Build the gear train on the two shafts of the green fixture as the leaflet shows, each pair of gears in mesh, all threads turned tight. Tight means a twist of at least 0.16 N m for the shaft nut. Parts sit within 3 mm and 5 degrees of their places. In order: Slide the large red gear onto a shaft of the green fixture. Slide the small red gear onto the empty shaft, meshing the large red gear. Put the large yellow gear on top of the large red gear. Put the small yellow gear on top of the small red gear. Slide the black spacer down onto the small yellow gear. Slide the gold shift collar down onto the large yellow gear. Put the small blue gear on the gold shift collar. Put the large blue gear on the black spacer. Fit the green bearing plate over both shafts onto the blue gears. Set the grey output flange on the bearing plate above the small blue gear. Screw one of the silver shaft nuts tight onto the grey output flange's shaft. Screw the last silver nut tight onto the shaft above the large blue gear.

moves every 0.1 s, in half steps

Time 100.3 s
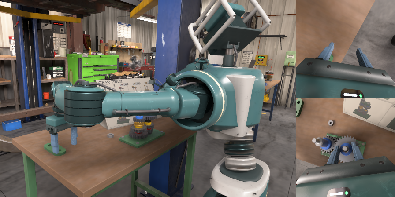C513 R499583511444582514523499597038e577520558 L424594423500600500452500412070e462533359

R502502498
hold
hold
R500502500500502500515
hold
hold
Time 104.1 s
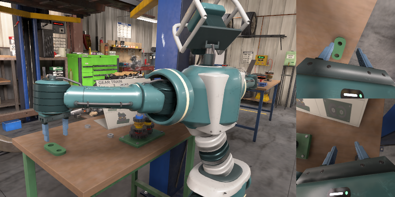C513 R541594567447582522537500593056e643539541 L403594449500600500440500420070e432534380

B526514471
B511507487
hold
hold
hold
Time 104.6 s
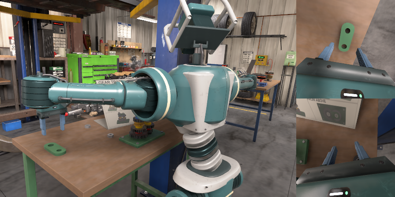C513 R541594570448582524542500591056e641539538 L397594459500600500436500423070e422534389

hold
hold
hold
L500520500
L498540500
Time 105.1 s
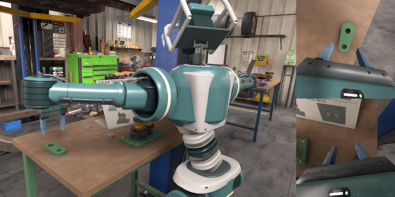C513 R541594570448582524542500591056e641539538 L397594459500600500436500423070e422534389

L498544498
L498536500500502500500
L498522500
L500510500
hold
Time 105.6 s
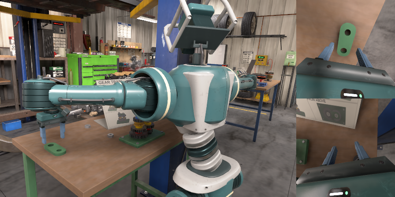C513 R541594570448582524542500591056e641539538 L397604459500600500436500424070e422536390

L500500500
hold
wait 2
L502516500500498500500
L502532500500496500500
L502538500
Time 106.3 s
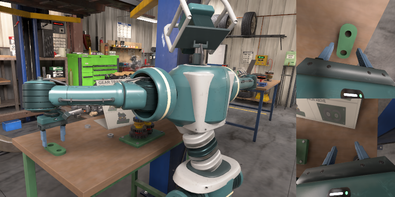C513 R541594570448582524542500591056e641539538 L397608459500600500437500422070e421537390

L502538500500498500500
L502532500
L500526500
L500514500
hold
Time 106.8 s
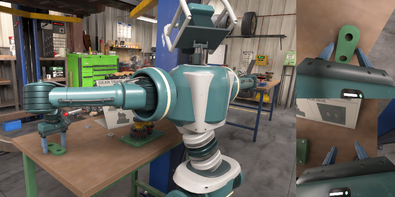C513 R541594570448582524542500591056e641539538 L397615459500600500437500422070e421539391

hold
L500500500500500500471
hold
hold
hold
hold
